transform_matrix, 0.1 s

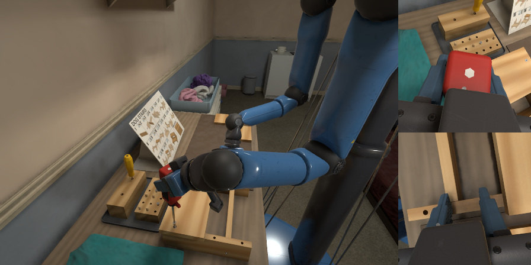R 324 70 97, 1 54 -84, 100 -1 0, 39. L 484 320 290, 66 -41 -63, -53 -85 -1, 46. Base. Camera 325 693 681, 16 -84 -52, -98 -19 0
right matrix: 0.010 1.000 0.010 0.324 0.843 -0.013 0.538 0.070 0.538 0.003 -0.843 0.097; gripper: 0.039
left matrix: 0.535 -0.532 0.657 0.484 -0.341 -0.847 -0.408 0.320 0.773 -0.006 -0.634 0.290; gripper: 0.046
base: 0.000 0.000 0.000

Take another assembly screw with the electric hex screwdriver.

right matrix: 0.007 1.000 0.009 0.323 0.850 -0.011 0.527 0.070 0.527 0.004 -0.850 0.089; gripper: 0.040
left matrix: 0.536 -0.544 0.646 0.485 -0.348 -0.839 -0.418 0.319 0.769 -0.001 -0.639 0.279; gripper: 0.036
